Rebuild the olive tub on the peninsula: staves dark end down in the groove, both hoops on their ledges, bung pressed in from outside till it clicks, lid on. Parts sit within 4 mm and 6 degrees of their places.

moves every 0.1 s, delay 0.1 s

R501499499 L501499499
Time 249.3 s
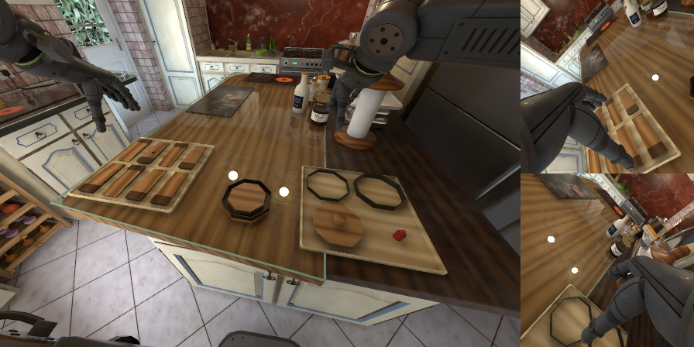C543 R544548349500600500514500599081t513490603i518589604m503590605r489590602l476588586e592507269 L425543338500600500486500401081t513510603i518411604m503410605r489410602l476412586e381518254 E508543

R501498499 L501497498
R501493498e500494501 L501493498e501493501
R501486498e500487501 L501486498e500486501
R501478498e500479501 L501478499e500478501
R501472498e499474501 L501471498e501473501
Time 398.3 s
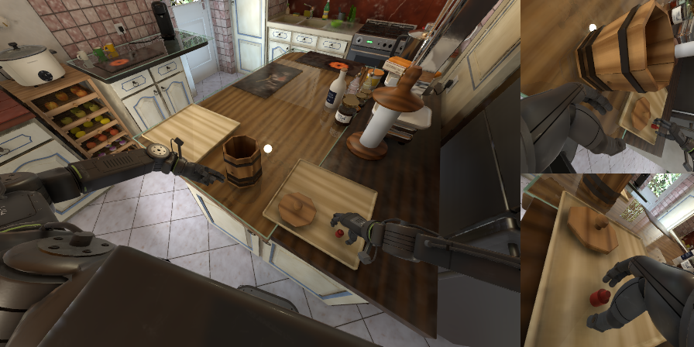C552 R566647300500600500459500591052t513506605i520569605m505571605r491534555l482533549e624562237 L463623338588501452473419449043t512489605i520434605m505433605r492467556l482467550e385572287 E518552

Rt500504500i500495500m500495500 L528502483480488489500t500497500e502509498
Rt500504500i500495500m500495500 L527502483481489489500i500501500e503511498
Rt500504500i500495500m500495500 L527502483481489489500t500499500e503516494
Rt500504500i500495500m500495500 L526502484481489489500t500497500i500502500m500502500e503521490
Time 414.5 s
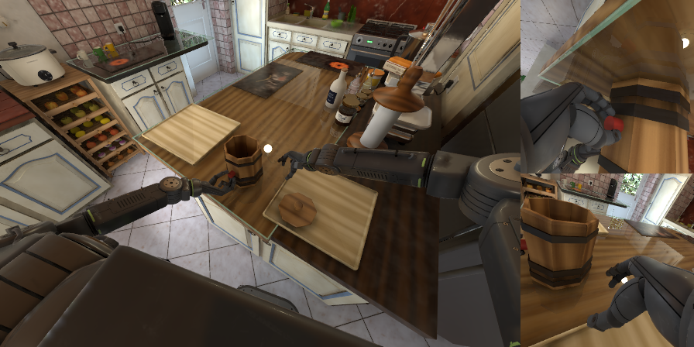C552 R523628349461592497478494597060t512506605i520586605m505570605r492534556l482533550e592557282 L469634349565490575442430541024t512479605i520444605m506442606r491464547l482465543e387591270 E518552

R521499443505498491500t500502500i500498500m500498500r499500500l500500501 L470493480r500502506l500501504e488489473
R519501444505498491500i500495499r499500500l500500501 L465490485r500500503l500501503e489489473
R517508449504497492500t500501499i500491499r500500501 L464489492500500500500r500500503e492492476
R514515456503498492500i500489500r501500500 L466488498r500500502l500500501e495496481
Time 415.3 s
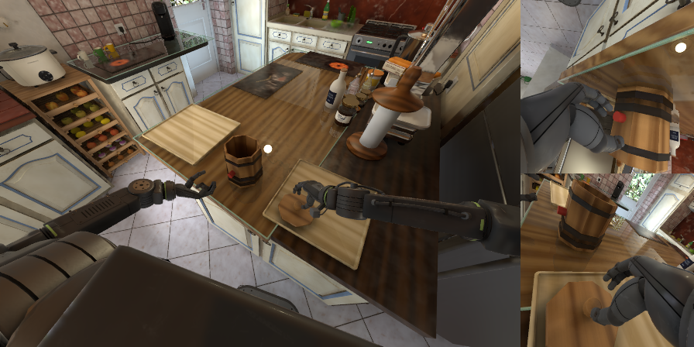C552 R533633323477597504473490596037t513518604i520572606m505564604r492534555l482533549e611564264 L451630344565490575442430541040t512487605i520435605m505435606r492466555l482467548e381586258 E518552

R500500498t499493501i500498500m500503501r500500501l500500501
Rt500497500m500502500 Ll500500501
R500503498t500499500
R500512499
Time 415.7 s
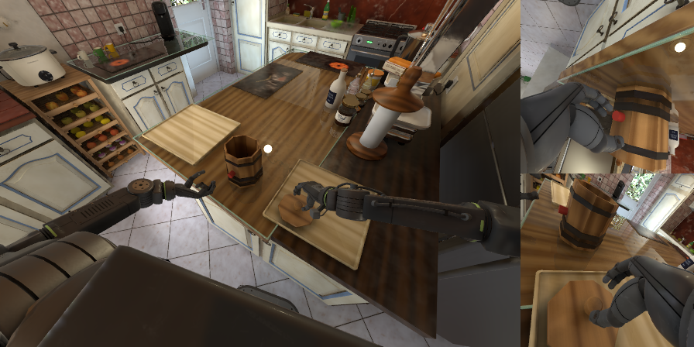C552 R533633322477597504473490596045t513511604i520569606m505568605r492534556l482533550e611565263 L451630344565490575442430541040t512487605i520435605m505435606r492466555l482467549e381586257 E518552

R500521500
R501525500
R501522499
R501514498
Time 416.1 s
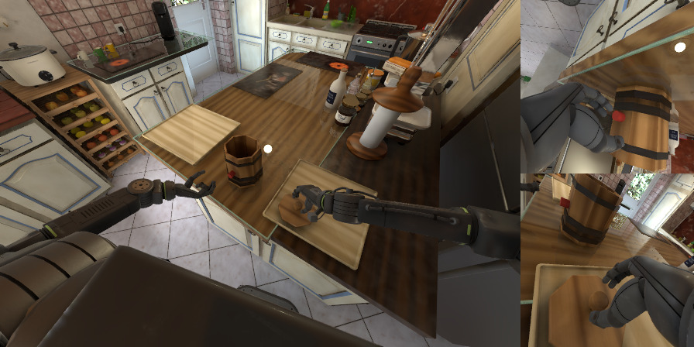C552 R533639322477597504473490596046t513510604i519569606m505569605r492534556l482533550e610569263 L451630344565490575442430541040t512487605i520435605m505435606r492466555l482467550e381586257 E518552

hold
hold
Rt500504500i500496500m500496500
Rt500505500i500495500m500495500
Rt500505500i500495500m500495500
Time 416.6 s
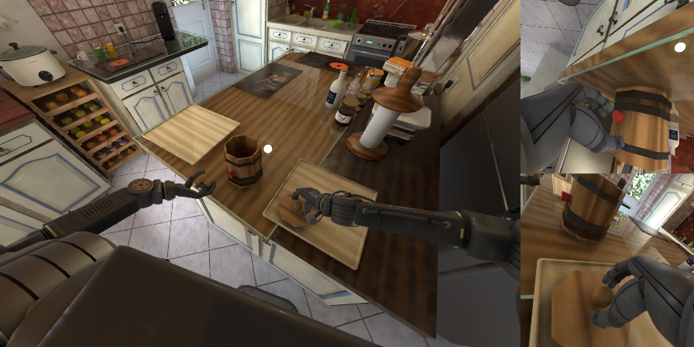C552 R533642322477597504473490596044t513511604i520568606m505568605r492534556l482533550e609571263 L451630344565490575442430541040t512487605i520435605m505435606r492466555l482467550e381586258 E518552

Rt500504500i500494500m500495500
Rt500504500i500494500m500495500
Rt500504500i500494500m500495500
Rt500504500i500494500m500495500
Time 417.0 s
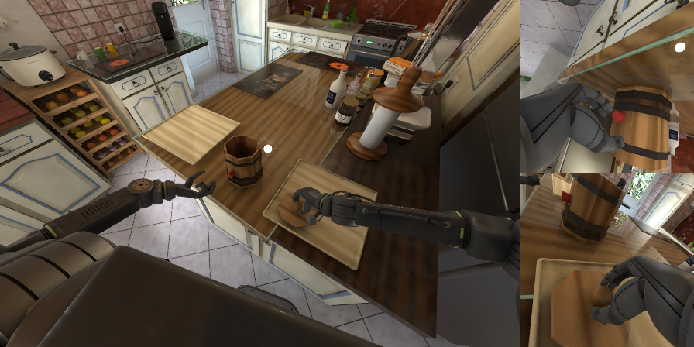C552 R533642322477597504473490596031t513517604i519560606m505561605r492534556l482533550e609571263 L451630344565490575442430541040t512487605i520435605m505435606r492466555l482467550e381586257 E518552

Rt500504500i500494500m500495500
Rt500504500i500499499m500495500
Rt500503499i500497499m500499499
Rt500510497i499494498m500497498r500500498l501500498
Rt501512497i499492498m500496498
Rt501510498i499494499r500500497
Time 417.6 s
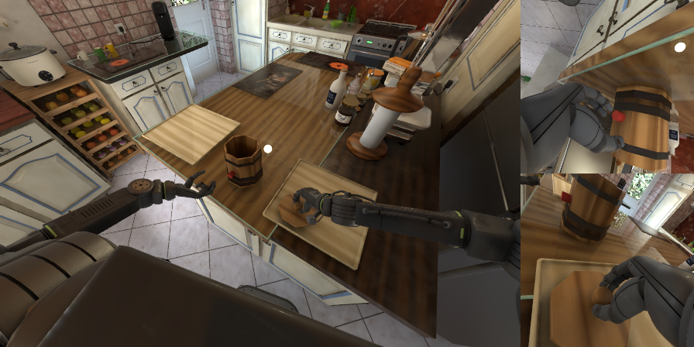C552 R533642322477597504473490596023t513520604i520556605m505557605r492534555l482533549e609571263 L451630344565490575442430541040t512487605i520435605m505435606r492466555l482467550e381586257 E518552

Ri499493499m500495499l501500498
Rt501510498r500500498
Ri499493498r500500498l500500498
Rt501511497m500495498r500500498l500500498
Rt501512497r500500498
R501493499r500500498l500500498
R501472499r500500498
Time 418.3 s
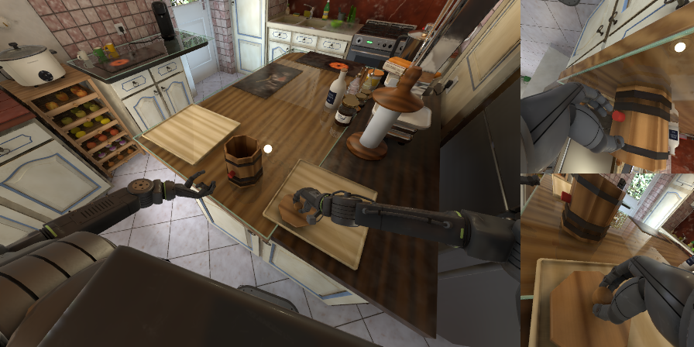C552 R533642322477597504473490596023t513520604i520555606m505556605r492533550l482533545e609571263 L451630344565490575442430541040t512487605i520435605m505435606r492466555l482467550e381586257 E518552

R500449500t501513497i499493498r500501498l500501499e507463503
R498433501t501514497i499492498m500494498l500501499e506453504
R495428502e503449505
R491428506r500501499l500501499e498449507 Le500500501
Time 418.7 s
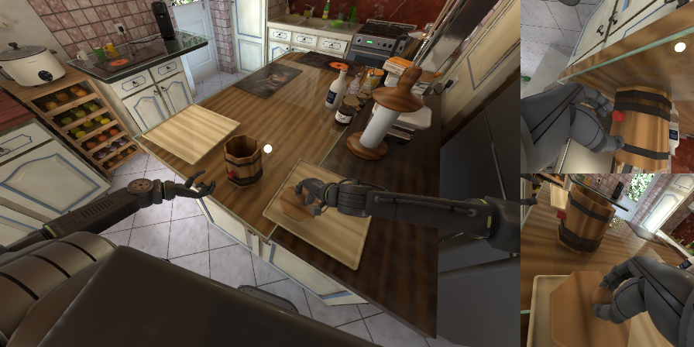C552 R533626323477597504473489596022t513521604i520555606m505556605r492534548l482534544e611562263 L451630344565490575442430541040t512487605i520435605m505435606r492466555l482467550e381586257 E518552

R486430511500500500500t501515496e491451511
R477435519e483455518
R469443526e472461526
R461454533t502515496r499501499e462469533
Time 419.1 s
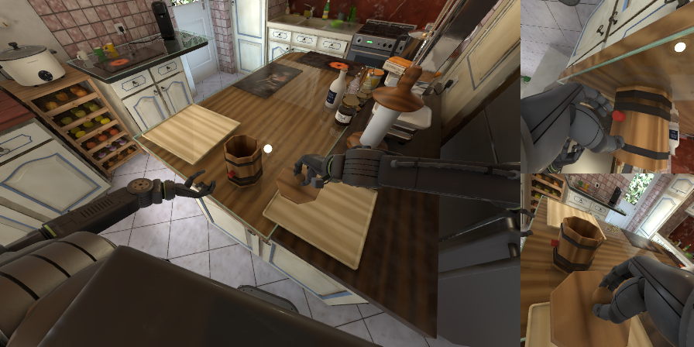C552 R527604328477597504473490596022t512521604i520555606m505556605r492535547l482535543e609546267 L451629344565490575442430541040t512487605i520435605m505435606r492466555l482467550e381586258 E518552

R455464539e454478537
R450474542e449487538
R448483544e445495537
R449491544e443501534
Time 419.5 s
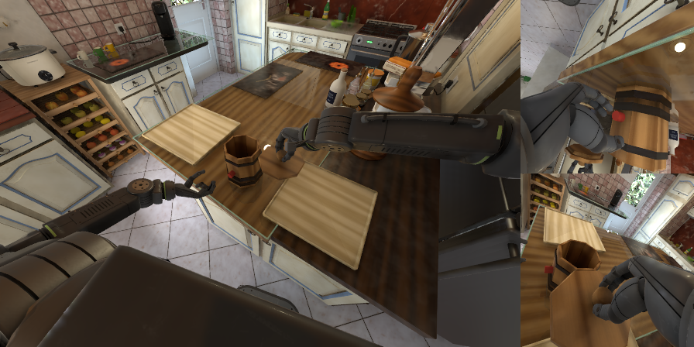C552 R513593341477597503473491596022t513521604i520555606m505556605r491536547l482535543e596538278 L451630344565490575442430541040t512487605i520435605m505435606r492466555l482467550e381586257 E518552

R451497543e442505530
R453502541
R456505538
R459509535
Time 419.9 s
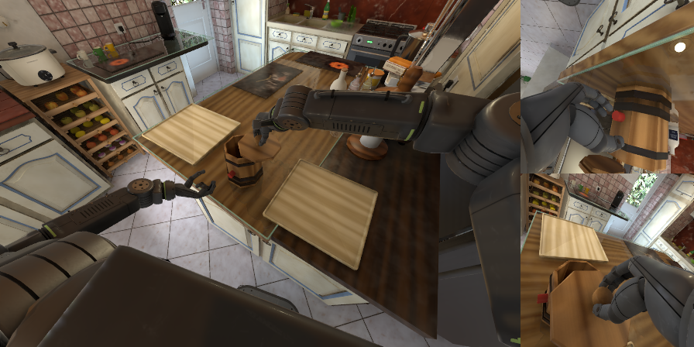C552 R496592355477597503473491596022t513521604i520555606m505556605r491536547l482535543e577538288 L451629343565490575442430541040t512487605i520435605m505435606r492466555l482467550e381586257 E518552

R464513531e451530514
R472517525e458536511
R480517517e470534507
R490513509e482523503
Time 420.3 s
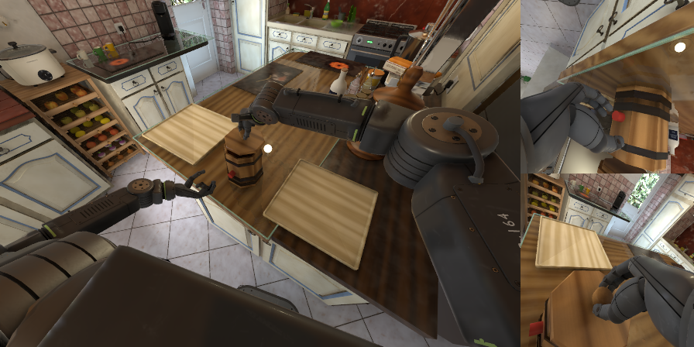C552 R485596366477597503472491596022t513521604i520555606m505556605r491536547l482535543e561546293 L451630343565490575442430541040t512487605i520435605m505435606r492466555l482467550e382585257 E518552

Re492513500
hold
hold
hold
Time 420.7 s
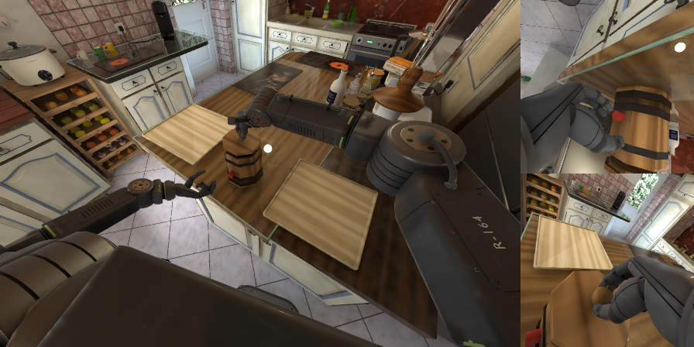C552 R483599368477597504473490596022t513521604i520555606m505556605r491536547l482535543e557552294 L451630343565490575442430541040t512487605i520435605m505435606r492466555l482467550e381585257 E518552

Rt503515496
hold
hold
R501499499
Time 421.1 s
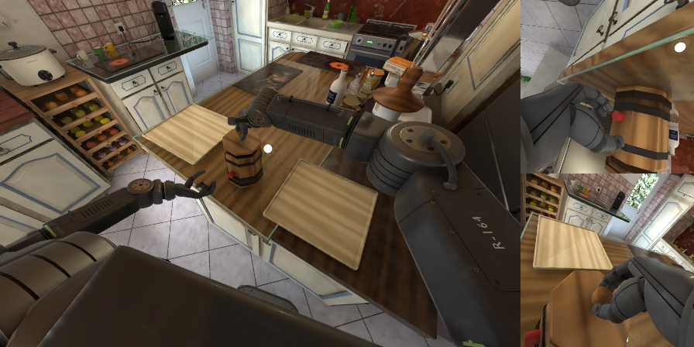C552 R483599368477597504473490596022t514521604i520555606m505556605r491536547l482535543e557552294 L451630343565490575442430541040t512487605i520435605m505435606r492466555l482467550e382586257 E518552

hold
hold
R501499498
hold
hold
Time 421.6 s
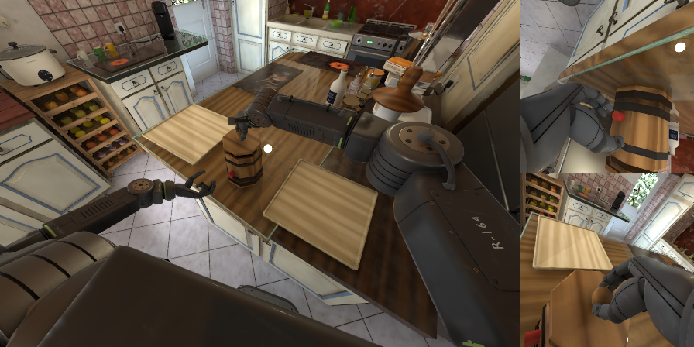C552 R483599368477597504473490596022t514521604i520555606m505556605r491536547l482535543e557552294 L451630343565490575442430541040t512487605i520435605m505435606r492466555l482467550e382586257 E518552

R501501498497499501500
R501504498494498503500
R500504497494498503500e494514501
R500503497495499503500e496513500
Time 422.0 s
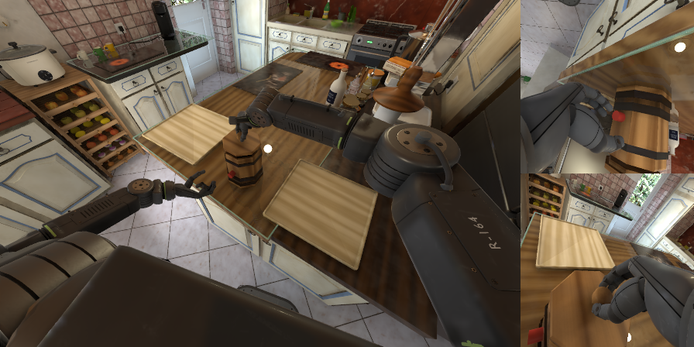C552 R483601368475597500472493596022t514521604i520555606m505556605r491536547l482535543e556553294 L451630343565490575442430541040t512487605i520435605m505435606r492466555l482467550e382586257 E518552

R501503497
R501503498
R502504499
R502503500
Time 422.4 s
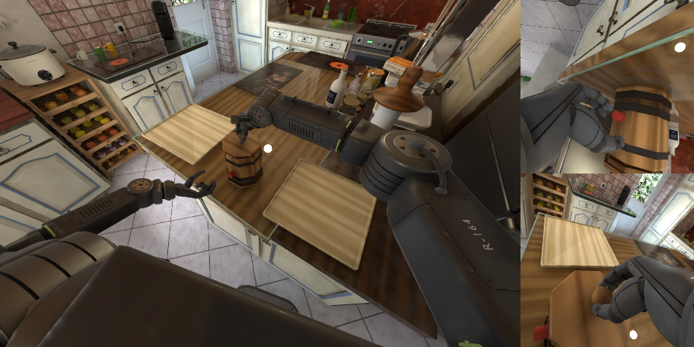C552 R482602367474596496471496596022t514521604i520555606m505556605r491536547l482535543e556556294 L451629343565490575442430541040t512487605i520435605m505435606r492466555l482467550e381585257 E518552

R502502500
R502501501501500500500
R502500499502500499500
R501501498504500498500
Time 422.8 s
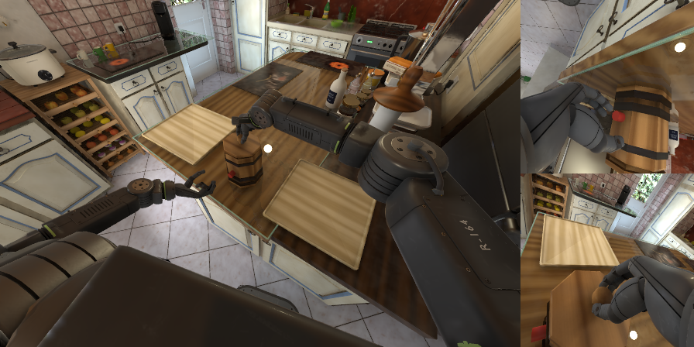C552 R483603368474596497471495596022t514521604i520555606m505556605r491536547l482535543e556557294 L451629343565490575442430541040t512487605i520435605m505435606r492466555l482467550e381585257 E518552

R501501497505500497500
R500502497505500497500t500515496
R500503497
R500504497
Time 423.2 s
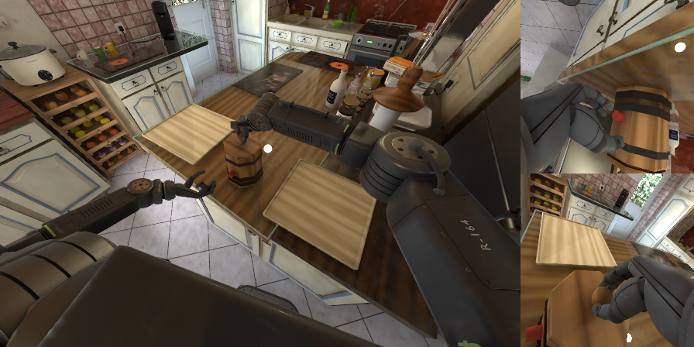C552 R483604368477597502471491595022t513521604i520555606m505556605r491536547l482535543e556557294 L451629343565490575442430541040t512487605i520435605m505435606r492466555l482467550e381585257 E518552

hold
R501501498
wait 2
Rt501507498i499496499m500497499
Rt500501500i500500501m500499500
Rt500499500i500501500m500501500
Rt500499500i500501500m500502500
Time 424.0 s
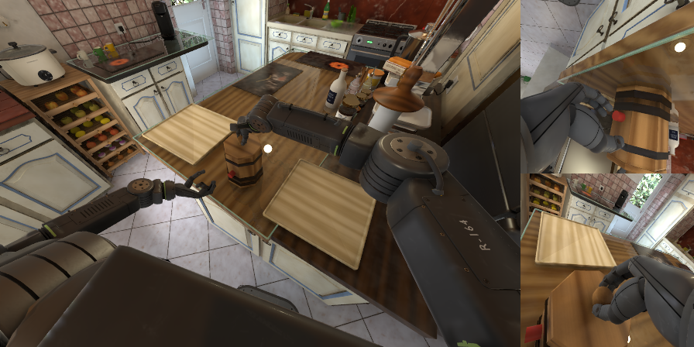C552 R483605368477597502471491595024t513520604i520556606m505557605r491536547l482535543e556558294 L451629344565490575442430541040t512487605i520435605m505435606r492466555l482467550e381585257 E518552

R501501498t500498500i500502499m500502500
Rt500497500i500503500m500503500
Rt500492500i500510499m500508500r500500502l500500502
Rt500492500i500511500m500509500r500499503l500499503
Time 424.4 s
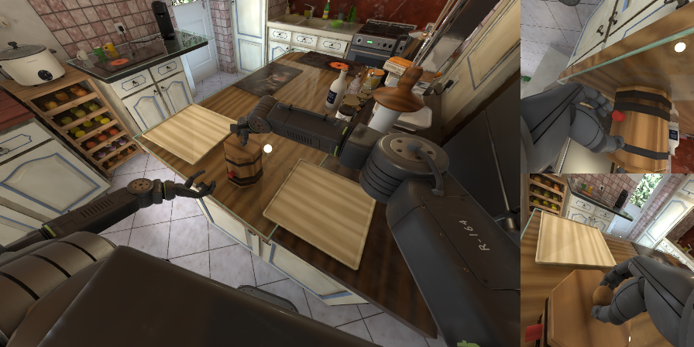C552 R483605368477597502471491595030t513517604i520559606m506560605r491536547l482535543e556558294 L451629343565490575442430541040t512487605i520435605m505435606r492466555l482467550e381585257 E518552

Rm500507500r500498506l501498505
Ri500503500r500500504
Rr500500502l500500503
Rr500500502l500500501
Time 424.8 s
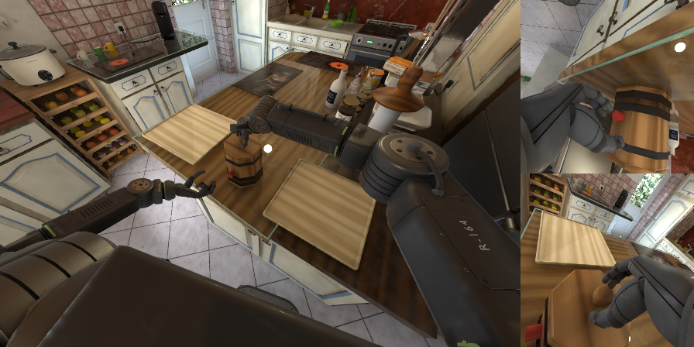C552 R483605368477597502471491595046t513510604i520569606m506568605r491535553l482533548e556558294 L451629343565490575442430541040t512487605i520435605m505435606r492466555l482467550e381585257 E518552

R504490495l500500501
R509474489r500500502
R517463480l501500501
R525463469r500500501
R532470461
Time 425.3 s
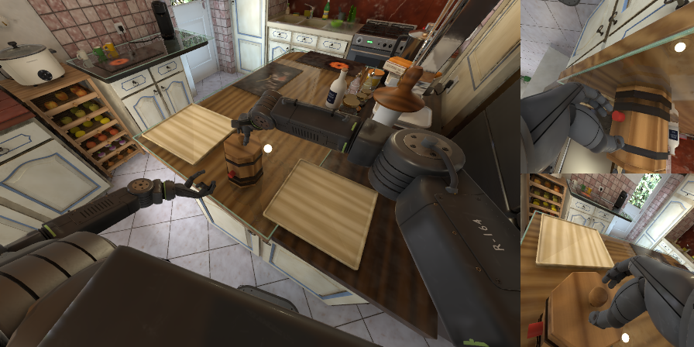C552 R485599365477597503471491595046t513510604i520569605m506568605r491534555l482533549e561554294 L451629343565490575442430541040t512487605i520435605m505435606r492466555l482467550e382585257 E518552

R536479456e551485486
R538487454e550487483
R539492453
R533496459
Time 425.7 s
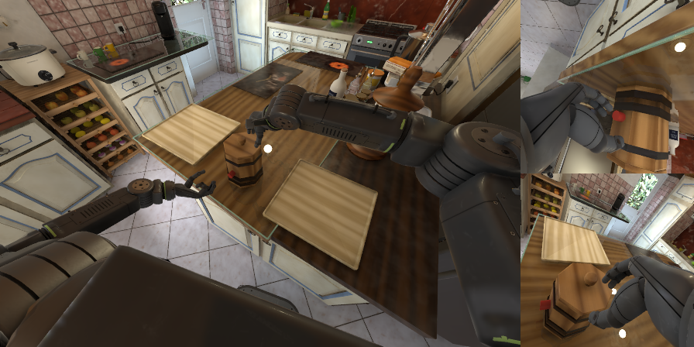C552 R496591353477597504472490595046t513510604i520569605m506568605r491534555l482533550e578549289 L451630343565490575442430541040t512487605i520435605m505435606r492466555l482467550e381586257 E518552

R523498471
R512499484
R505500493499499499500
hold
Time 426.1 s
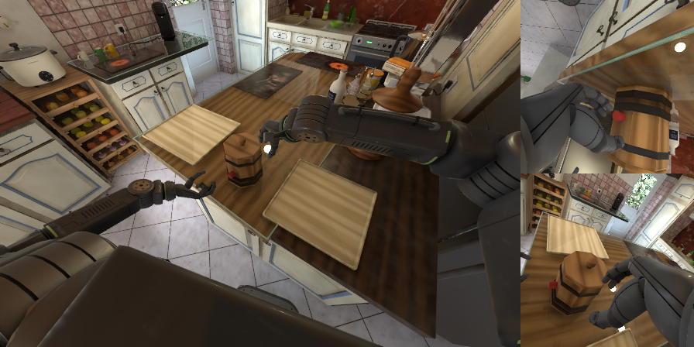C552 R504591343477597503471490595046t513510604i520569605m506568605r491534555l482533550e589549284 L451630344565490575442430541040t512487605i520435605m505435606r492466555l482467550e381586258 E518552

hold
hold
hold
hold
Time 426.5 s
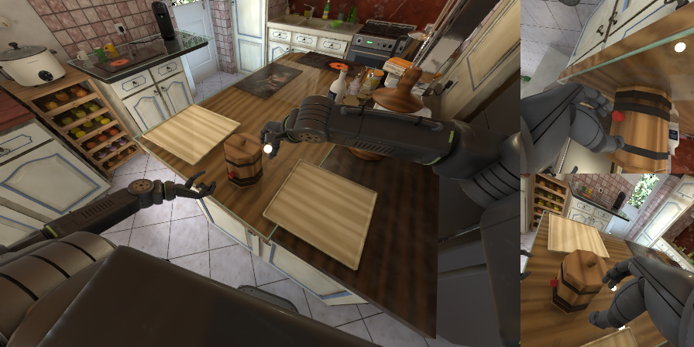C552 R505591342478597502471491595046t513510604i520569605m506568605r491534555l482533550e589549284 L451630344565490575442430541040t512487605i520435605m505435606r492466555l482467550e382586257 E518552

hold
hold
hold
hold
